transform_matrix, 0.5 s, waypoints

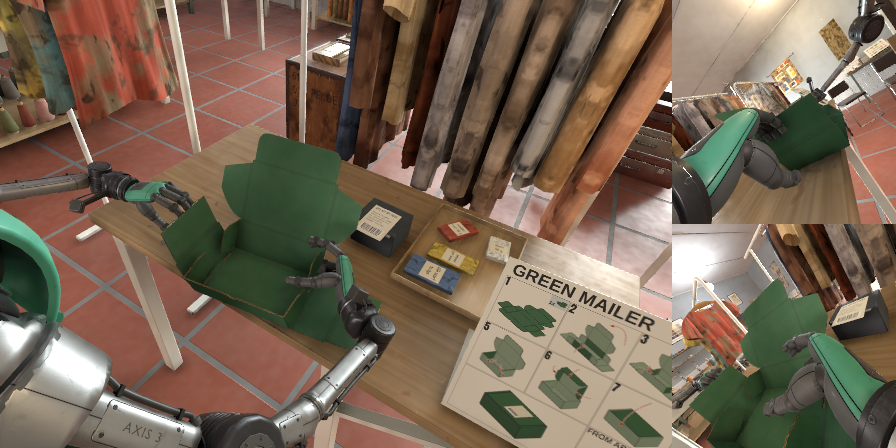R 498 -237 116, -7 98 -18, 98 10 19, 86, tips 15 -4 125, 24 97 125, 7 97 126, -10 40 66, -21 39 60. L 457 76 89, 10 -74 -67, -14 65 -74, 63, tips 15 -8 125, 21 -86 125, 4 -86 126, -12 -87 122, -26 -82 111. Base. Camera 26 -529 714, 68 32 -66, 49 -87 7
right matrix: -0.200 0.977 -0.070 0.498 0.162 0.104 0.981 -0.237 0.966 0.185 -0.179 0.116; gripper: 0.086; thumb: 0.015 -0.004 0.125; index: 0.024 0.097 0.125; middle: 0.007 0.097 0.126; ring: -0.010 0.040 0.066; little: -0.021 0.039 0.060
left matrix: -0.985 -0.140 0.097 0.457 -0.165 0.653 -0.739 0.076 0.040 -0.744 -0.667 0.089; gripper: 0.063; thumb: 0.015 -0.008 0.125; index: 0.021 -0.086 0.125; middle: 0.004 -0.086 0.126; ring: -0.012 -0.087 0.122; little: -0.026 -0.082 0.111
base: 0.000 0.000 0.000

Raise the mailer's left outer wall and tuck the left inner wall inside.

right matrix: -0.138 0.984 -0.110 0.508 0.160 0.132 0.978 -0.238 0.977 0.117 -0.176 0.111; gripper: 0.083; thumb: 0.015 -0.004 0.124; index: 0.024 0.096 0.125; middle: 0.007 0.096 0.126; ring: -0.010 0.041 0.066; little: -0.021 0.038 0.060
left matrix: -0.985 -0.140 0.097 0.457 -0.166 0.654 -0.739 0.076 0.039 -0.744 -0.667 0.089; thumb: 0.015 -0.008 0.124; index: 0.021 -0.085 0.126; middle: 0.004 -0.086 0.125; little: -0.027 -0.086 0.110
